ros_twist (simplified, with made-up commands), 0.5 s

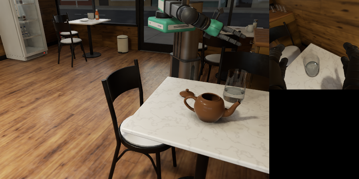R 119 867 1113, -89 16 -43, 18 98 0, 126, tips 18 -74 147, 18 74 147, -18 74 147, -18 -74 147. Camera 891 1688 1332, -29 -86 -43, -95 33 -2

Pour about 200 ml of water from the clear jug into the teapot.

twist: {linear: {x: 0.001, y: 0.000, z: -0.087}, angular: {x: 0.00, y: -0.01, z: 0.00}}
gripper: {position: 0.126}
thumb: {thumb_x: 0.000, thumb_y: 0.000, thumb_z: 0.000}
index: {index_x: 0.000, index_y: 0.000, index_z: 0.000}
middle: {middle_x: 0.000, middle_y: 0.000, middle_z: 0.000}
ring: {ring_x: 0.000, ring_y: 0.000, ring_z: 0.000}
